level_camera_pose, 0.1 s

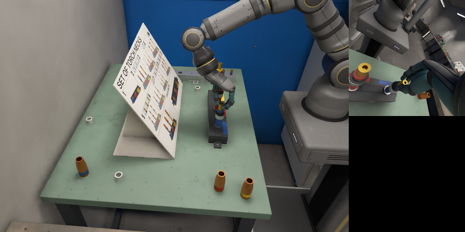R 144 494 646, 0 100 0, 82 0 -57, 10, tips 13 27 105, 20 49 105, 5 50 106. Base. Camera 627, 0 64 77, 100 0 0
R536624412500600500582500443010t500500500i500500500m500500500 B500500500

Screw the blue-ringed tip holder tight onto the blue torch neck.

R536624412500600500582500443009i500496500m500501499
